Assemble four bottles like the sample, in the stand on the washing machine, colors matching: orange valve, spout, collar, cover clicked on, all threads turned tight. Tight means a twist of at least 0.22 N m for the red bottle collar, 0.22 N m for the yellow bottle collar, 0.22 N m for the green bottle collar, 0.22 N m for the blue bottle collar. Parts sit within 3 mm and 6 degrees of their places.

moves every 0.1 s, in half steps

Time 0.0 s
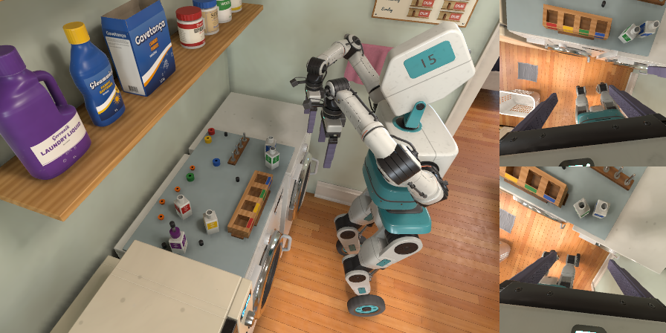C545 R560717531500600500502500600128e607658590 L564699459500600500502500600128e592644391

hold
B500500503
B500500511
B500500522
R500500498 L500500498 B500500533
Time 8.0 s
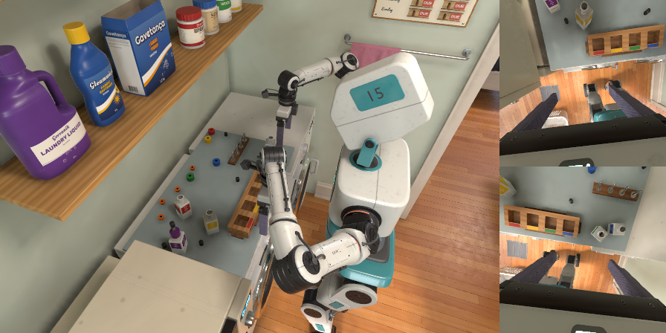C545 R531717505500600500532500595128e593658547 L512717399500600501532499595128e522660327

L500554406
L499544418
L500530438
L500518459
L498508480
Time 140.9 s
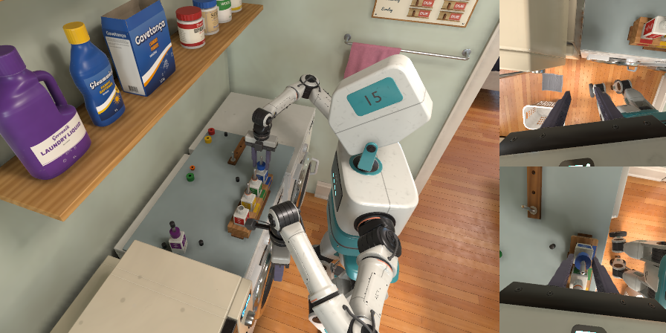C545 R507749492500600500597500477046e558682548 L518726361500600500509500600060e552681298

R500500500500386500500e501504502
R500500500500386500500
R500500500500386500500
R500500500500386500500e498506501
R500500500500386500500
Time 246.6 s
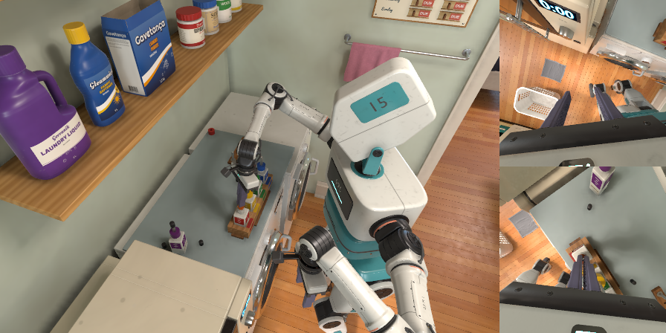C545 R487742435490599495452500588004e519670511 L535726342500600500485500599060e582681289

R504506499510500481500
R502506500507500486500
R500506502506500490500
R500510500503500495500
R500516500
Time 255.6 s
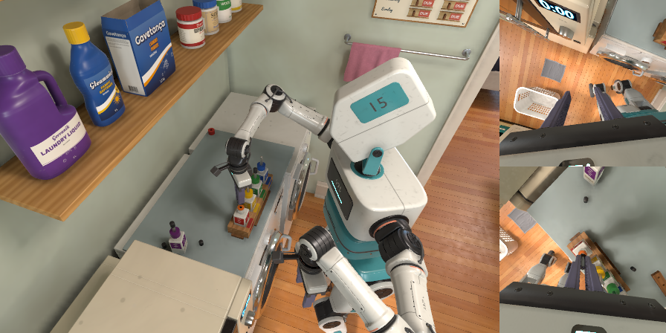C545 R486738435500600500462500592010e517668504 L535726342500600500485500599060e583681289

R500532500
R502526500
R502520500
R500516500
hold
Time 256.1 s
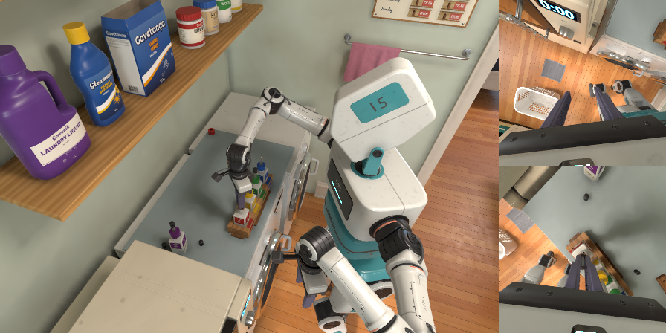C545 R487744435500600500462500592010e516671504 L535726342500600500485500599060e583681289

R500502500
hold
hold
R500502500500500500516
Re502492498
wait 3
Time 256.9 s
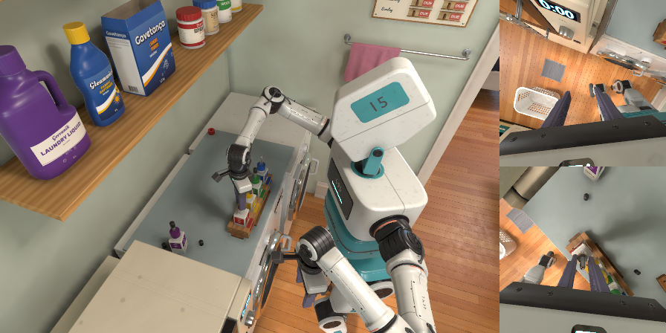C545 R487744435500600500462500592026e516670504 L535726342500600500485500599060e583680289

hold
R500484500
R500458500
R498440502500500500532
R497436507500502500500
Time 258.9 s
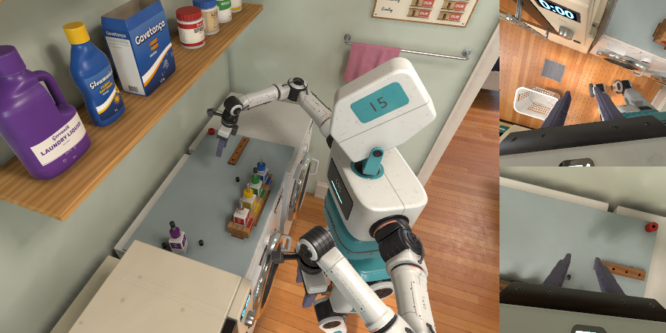C545 R460747519473596508529500596058e546685547 L535726342500600500485500599060e583681289

R463534614505526511500
R464534616506526511500e512510508
R466534616506526511500
R463532614507526513500
R464536616508528510500
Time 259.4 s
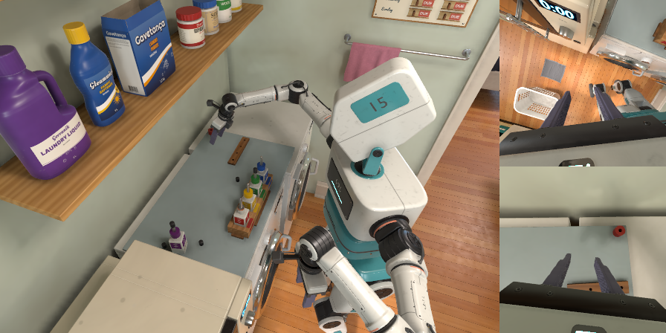C545 R451756551467592520552500585058e547689549 L535726342500600500485500599060e583681289

R464534616508528510500
R465534614508526510500
R467532610508524510500
R468528599508524508500
R472522580506520507500
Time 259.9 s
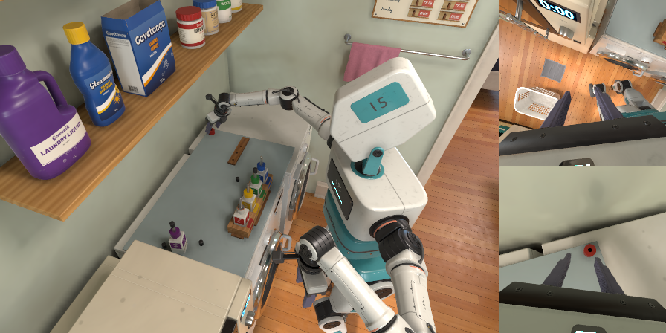C545 R442766583467588535572500570058e537694542 L535726342500600500485500599060e583681289

R479514554505512505500
R488508529505506503500
hold
R496500499500502502500
R498500498
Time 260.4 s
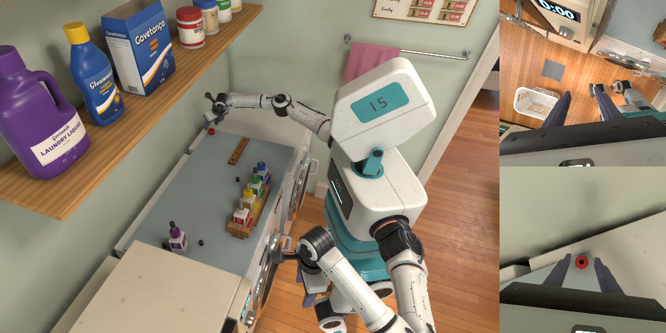C545 R440768591467586539576500565058e531698537 L535726342500600500485500599060e583681289

hold
R500508500
R498524500
R498534498
R498534498
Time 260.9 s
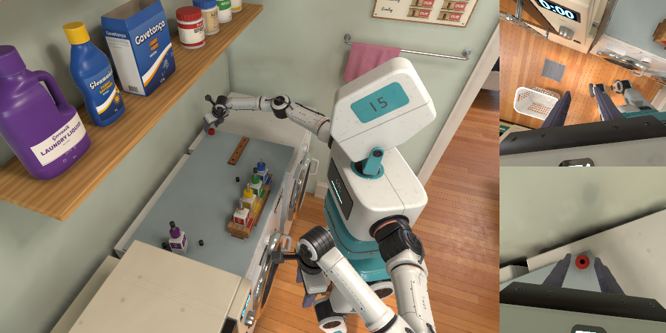C545 R439772591467586539576500565058e530700536 L535726342500600500485500599060e583681289

R500528498
R500522500
R500514500
R500506500
hold
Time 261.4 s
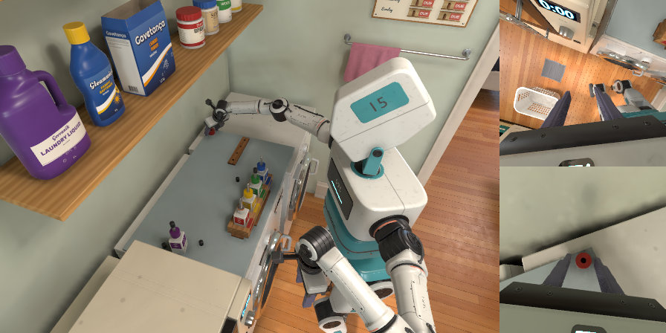C545 R439778591467586539576500565058e529703535 L535726342500600500485500599060e583681289

hold
R500500500500500500460
R500500500500500500460
R500500500500500500460
R500500500500500500460
R500500500500500500463
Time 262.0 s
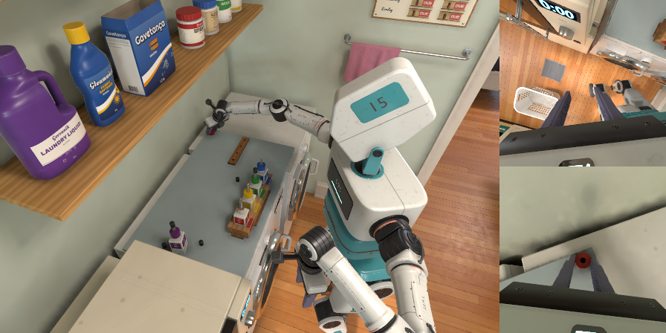C545 R439778591467586539576500565036e529703535 L535726342500600500485500599060e583681289

hold
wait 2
R502478491500498500500
R506454480498494498500
R516440450492484493500e538450533
R525440419489474488500e549448536
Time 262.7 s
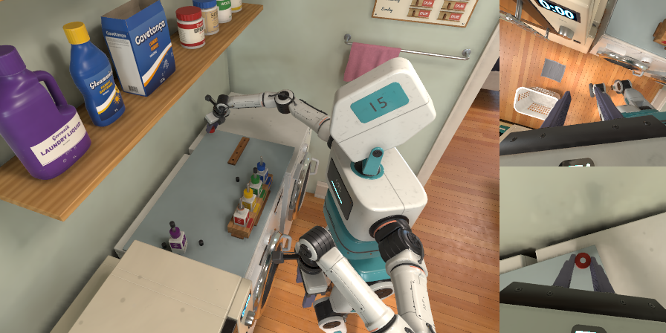C545 R441768583466588533570500571036e534696540 L535726342500600500485500599060e582681289

R533444399489470486500
R535450390489468486500
R537456388489466486500
R537458386491464486500
R536460384493464487500
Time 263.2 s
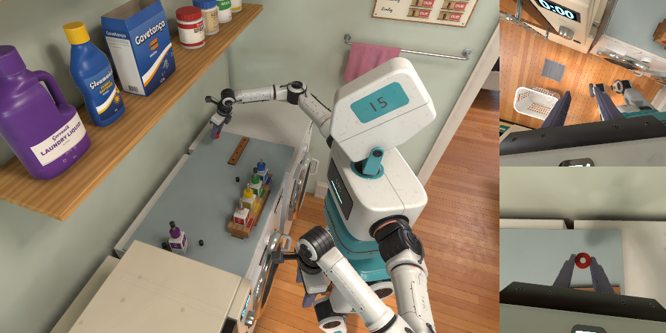C545 R451754552469594515544500590036e546689548 L535726342500600500485500599060e582681289

R538464383495464489500
R538466385495464489500e506484501
R536466384496464491500e502482498
R536466384497464495500e499482496
R536468384499464496500e492488493
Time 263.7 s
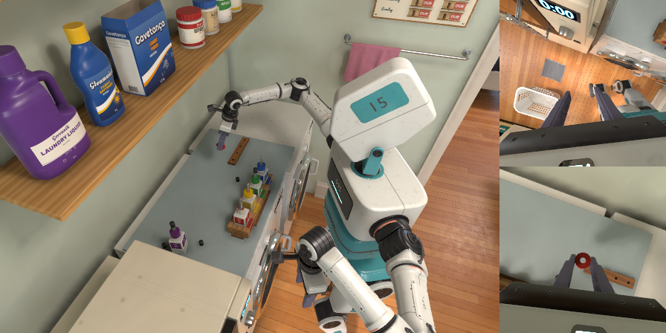C545 R461745520472596504511499599036e549685549 L535726342500600500485500599060e582681289

R536470384499462496500e490488492
R536472384498462498500e487480488
R536470382498464502500
R536470384499464504500
R534474384497464505500
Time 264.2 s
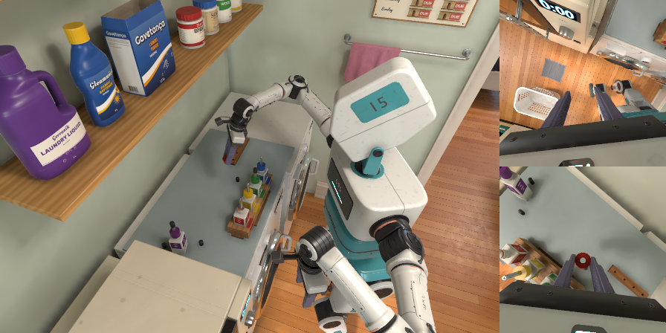C545 R471736488471595494476499597036e545681545 L535726342500600500485500599060e582680289

R534474382495464507500
R536476382494462510500e481474478
R536476382492462510500
R534476382490464512500
R534480382490464512500
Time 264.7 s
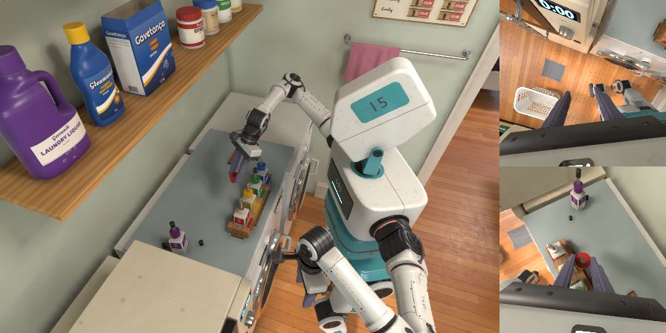C545 R480730458466592479447500585036e538674538 L535726342500600500485500599060e582680289

R533484390488466513500e478482472
R528488404488470513500e482486475
R520496430490478510500e486496483
R513504456493486506500
R506504478494494501500
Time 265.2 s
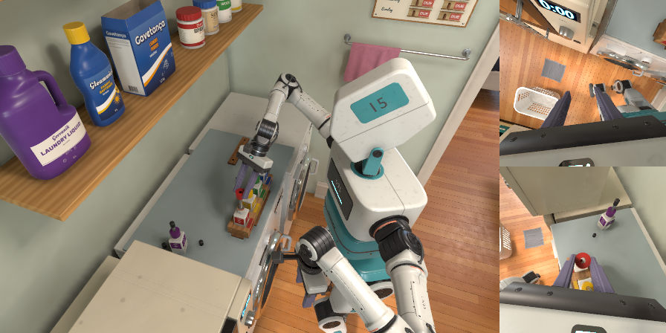C545 R487728435465586463428500569036e532671532 L535726342500600500485500599060e582681289

R501502494498498500500
hold
hold
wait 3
R498500502
hold
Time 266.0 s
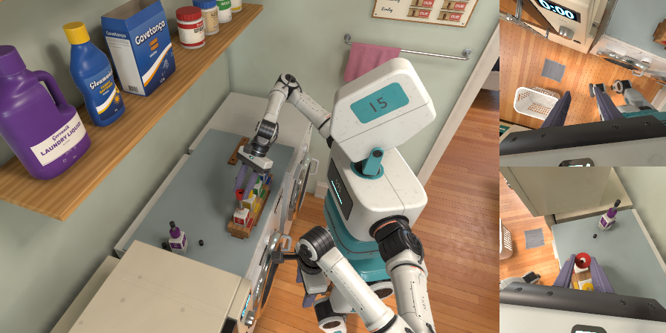C545 R486728435465586463427500569036e532672532 L535726342500600500485500599060e582681289

hold
hold
R502518500
R502538498
R500548498
R498548500
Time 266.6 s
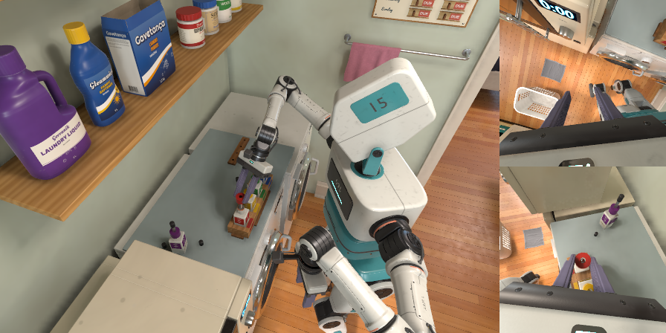C545 R486735434465586463427500569036e531674532 L535726342500600500485500599060e583681289

R500544500
R500534500
R500518500
hold
hold
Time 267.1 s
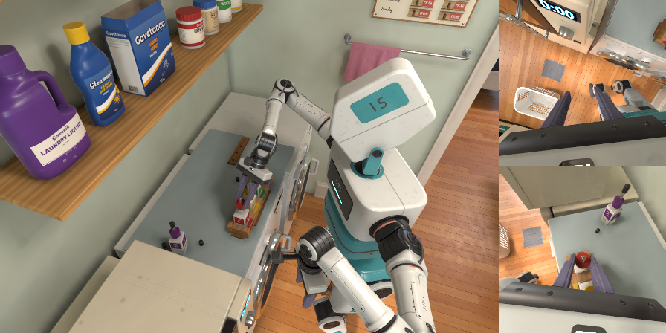C545 R486743435465586463427500569036e530678532 L535726342500600500485500599060e583681289

hold
R500502500
R500504498
R500508498e500494500
R500512500
R500512500
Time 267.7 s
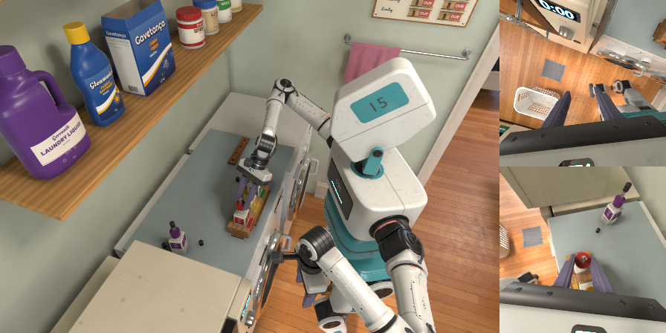C545 R486744434465586463427500569036e530677532 L535726342500600500485500599060e582681289

R500512500
hold
hold
hold
R500504500
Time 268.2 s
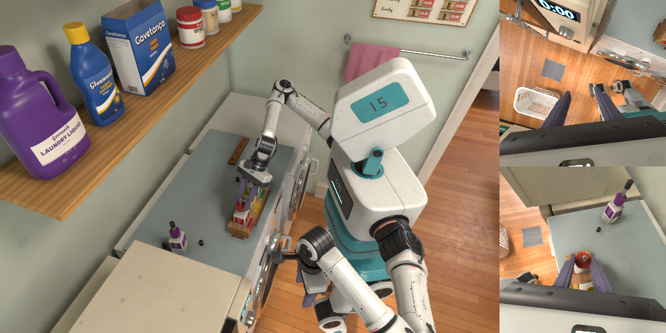C545 R486746434465586463427500569036e529678531 L535726342500600500485500599060e583681289

R500506500500500500514
hold
hold
hold
R500502500
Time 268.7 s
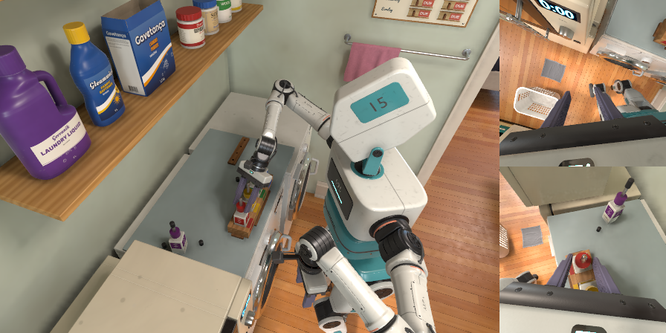C545 R486747434465586463427500569050e529678531 L535726342500600500485500599060e583681289

hold
R500500500502500498500
R500500502510500490500
R498500502520500481500
R498502498525500476500
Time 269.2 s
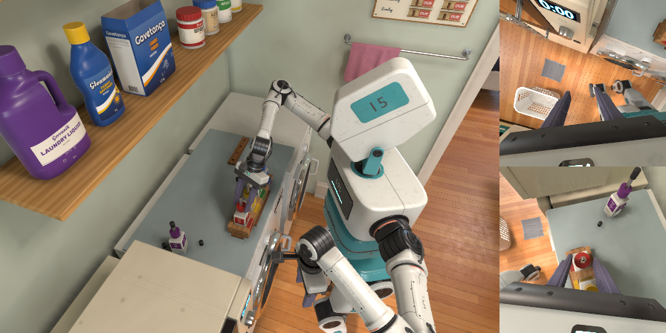C545 R486747435472591470428500569050e526675527 L535726343500600500485500599060e583681289

R500504498525500476500
R502504500525500476500
R503504503525500476500
R503504503526500478500
R503504503524500478483
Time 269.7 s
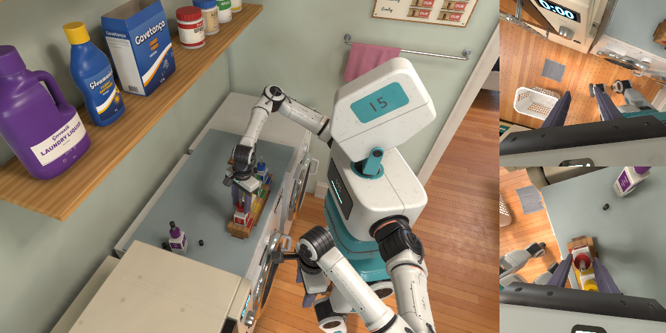C545 R487748435496600496427500569050e517671509 L535726342500600500485500599060e582681289

R502502502514500487500
hold
hold
R500500500500508500500
R500500500502546500500e505484493
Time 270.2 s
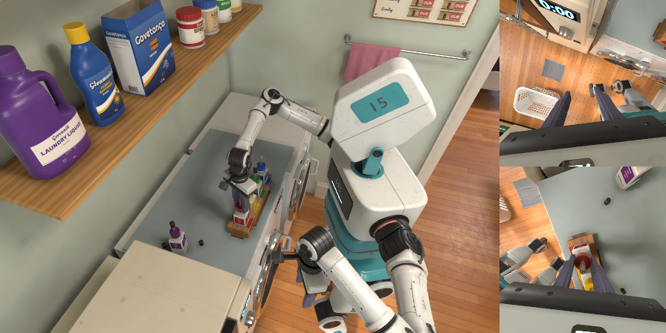C545 R487748435500600499429501571036e515671504 L535726342500600500485500599060e583681289

R500500500502588500500
R500500502500606500500
R500500502500610500500e507480494
R500500502502610500500
R500500502502610500500e510474488
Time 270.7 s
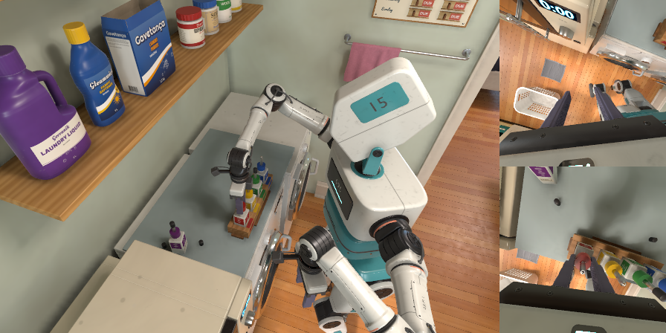C545 R487748435500600500527500596036e517666502 L535726342500600500485500599060e582681289

R500500502502610500500
R500500502502610500500
R498500500500610500500e511474485
R500500500500610500500
R500500502500610500500
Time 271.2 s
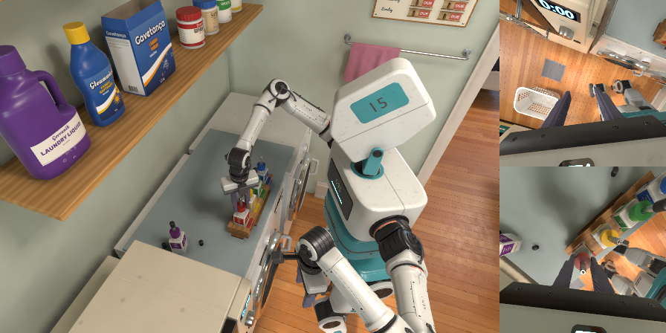C545 R487748435500600500597500523036e520659499 L535726342500600500485500599060e582681289

R500500502500608500500
R500500500502608500500e504490491
R500500500502610500500e498502498
R500500500500610500500
R500500502500610500500e500500502
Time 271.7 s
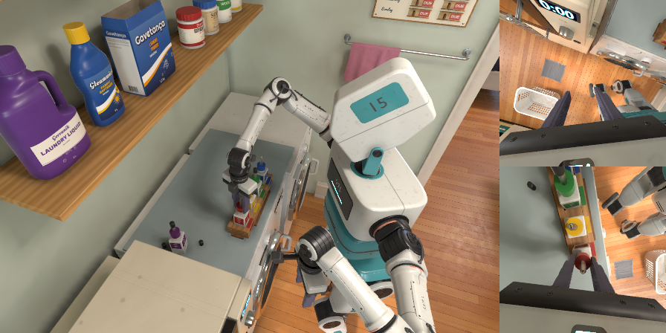C545 R487748435500600500576500435036e521657497 L535726342500600500485500599060e582681289

R500500500500610500500
R500502500500610500500e500498498
R500500500502610500500e498502498
R500500502502610500500e500500498
R500500502502610500500e500502500
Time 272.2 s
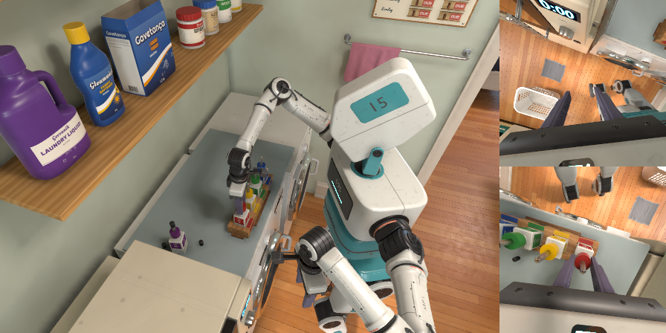C545 R487748435500600499470499404036e521657498 L535726342500600500485500599060e583681289

R500500502502610500500
R500500502502610500500e500500498
R500500502502610500500e498502500
R500502502502610500500e498502498
R500500500500602500500
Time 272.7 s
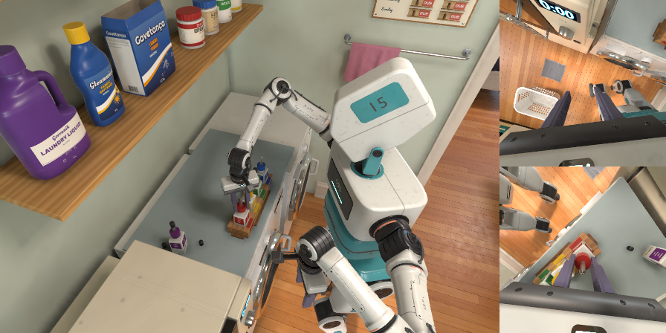C545 R487749435500600500402500478036e521657498 L535726342500600500485500599060e583681289

R500500500500564500500
hold
hold
hold
R500500502502500500510
hold
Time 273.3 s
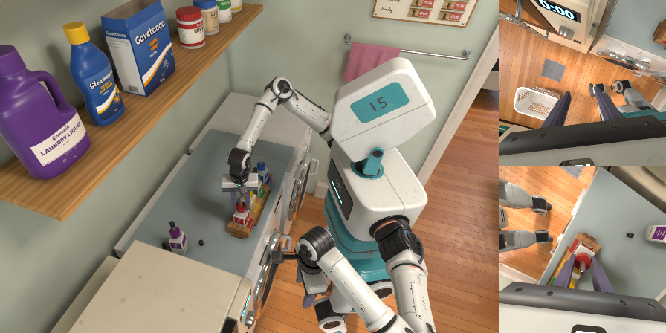C545 R487749435500600500400500496037e522655497 L535726342500600500485500599060e583681289

hold
hold
R500500498500474500500
R500500498500430500500
R500500500500400500500
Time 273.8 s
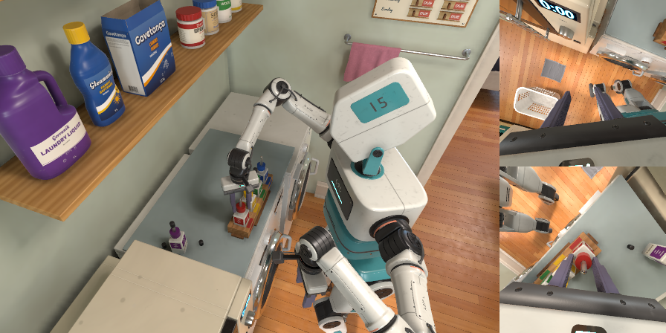C545 R487749435500600500404500471046e521657498 L535726342500600500485500599060e583681289

R500500500500392500500
R500500500500390500500
R500500500500390500500
R500500500500390500500e492520510
R500500500500390500500
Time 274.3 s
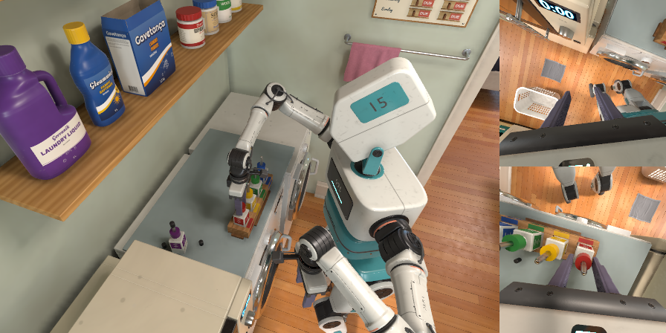C545 R487749435500600500488500401046e518664501 L535726342500600500485500599060e583681289

R500500500500390500500
R500500500500390500500
R500500500500390500500e495516505
R500500500500390500500
R500500500500390500500
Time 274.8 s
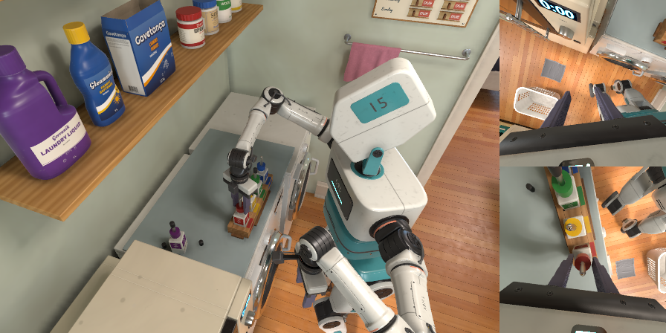C545 R487748435500600500581500441046e516670504 L535726342500600500485500599060e583681289

R500500500500390500500
R500502500500390500500e495514503
R500502500500390500500
R500500500500390500500
R500500500500390500500
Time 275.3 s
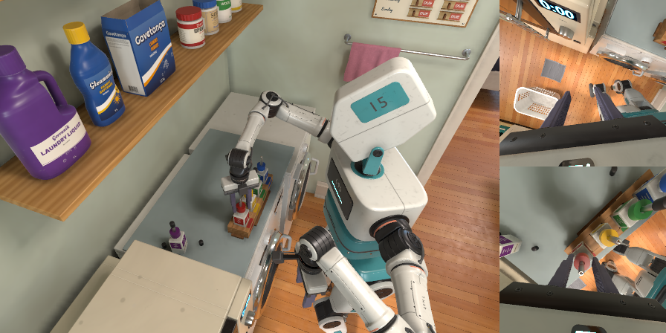C545 R487749435500600500591500542046e514675505 L535726342500600500485500599060e583680289

R500500500500390500500
R500500500502390500500e498510500
R500500500502392500500
R500500500500390500500
R500500500500390500500e496512501
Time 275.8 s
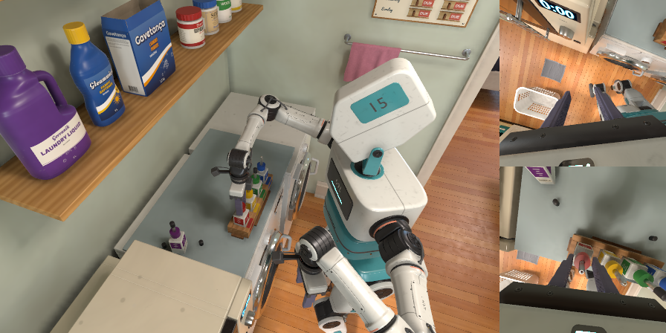C545 R487749435500600500508500600046e513680506 L535726342500600500485500599060e583681289

R500500502500390500500
R500500500500390500500
R500500500500390500500e498508500
R500500500500416500487
R500500500500460500500
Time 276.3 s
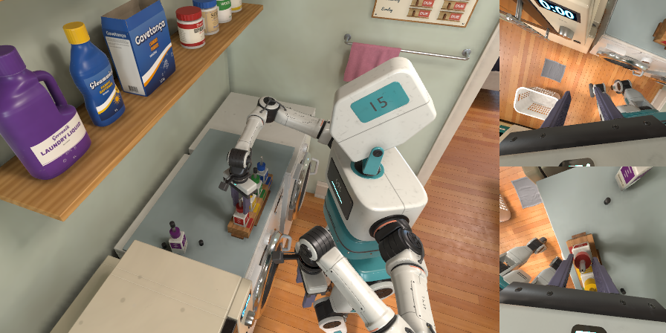C545 R487749435500600500429500570046e513682506 L535726342500600500485500599060e583680289

hold
hold
hold
hold
R500500500500526500500
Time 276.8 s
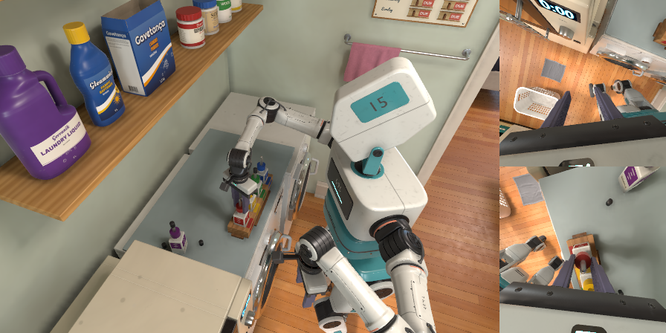C545 R487749435500600500428500569037e513682506 L535726342500600500485500599060e583680289

R500500500500574500496
R500502500500604500500
R500502500500612500500e503484497
R500502500502614500500
R498502500502616500500
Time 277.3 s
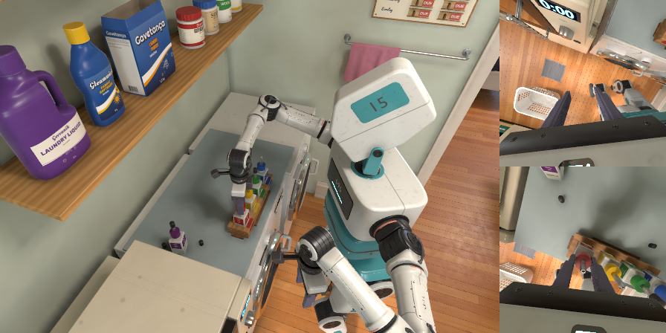C545 R487749435500600500508500600037e513679505 L535726342500600500485500599060e583681289

R498502502500616500500
R498502502500614500500e506482501
R498502502500614500500
R500502502502614500500
R501502504502614500500
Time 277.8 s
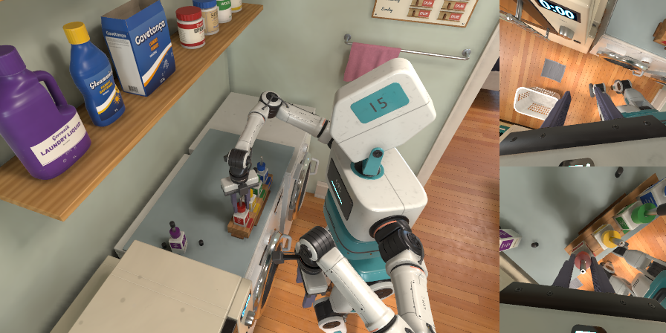C545 R487749435500600499596500528037e514676505 L535726342500600500485500599060e583681289

R501502504502616500500e505480495
R501502504502616500500
R500502502502614500500
R500502502502614500500
R500502502500614500500e507476492
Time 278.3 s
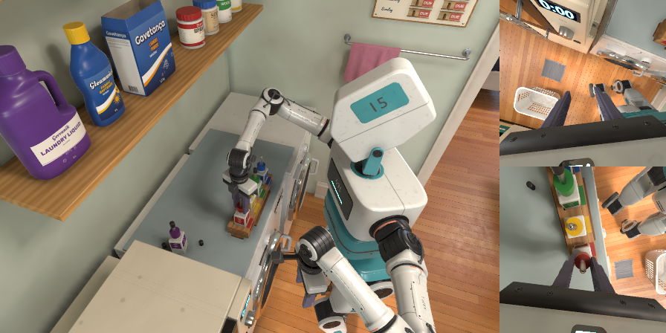C545 R487749435500600500568500427037e515671504 L535726342500600500485500599060e582681289

R500502502500614500500
R500502500502614500500
R500502500502614500500
R500502502502616500500e510474488
R500502502500616500500
